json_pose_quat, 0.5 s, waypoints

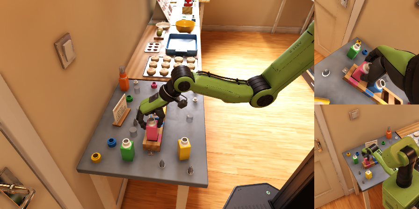R 614 -195 107, 0 0 -100, 99 -12 0, 34, tips 15 20 124, 24 70 125, 6 68 125, -10 43 56. Base. Camera 633 327 657, -6 -75 -65, -99 10 -2
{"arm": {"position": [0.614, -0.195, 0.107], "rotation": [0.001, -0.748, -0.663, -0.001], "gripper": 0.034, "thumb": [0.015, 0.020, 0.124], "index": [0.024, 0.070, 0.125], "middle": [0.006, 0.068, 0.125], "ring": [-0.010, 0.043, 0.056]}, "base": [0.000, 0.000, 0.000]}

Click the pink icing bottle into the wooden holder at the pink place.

{"arm": {"position": [0.614, -0.194, 0.095], "rotation": [0.000, -0.749, -0.663, -0.001], "gripper": 0.019, "thumb": [0.019, 0.055, 0.113], "index": [0.022, 0.051, 0.120], "middle": [0.006, 0.050, 0.118], "ring": [-0.010, 0.042, 0.056]}}
